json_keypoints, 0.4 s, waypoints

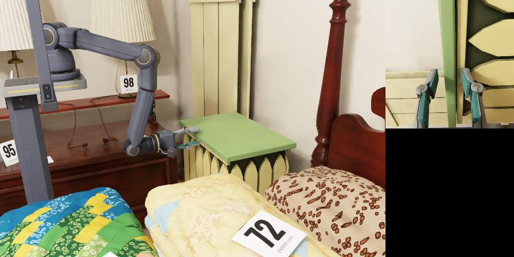R 515 -203 775, 100 -1 0, 0 0 -100, 41. Camera 55 -1269 1218, 37 87 -33, 92 -40 -2
{"arm": {"points": [395.5, -201.4, 774.7, 515.4, -202.7, 805.7, 515.6, -202.7, 744.6]}}

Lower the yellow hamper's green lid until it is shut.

{"arm": {"points": [380.1, -201.5, 775.6, 500.0, -202.8, 825.8, 500.1, -202.8, 725.7]}}
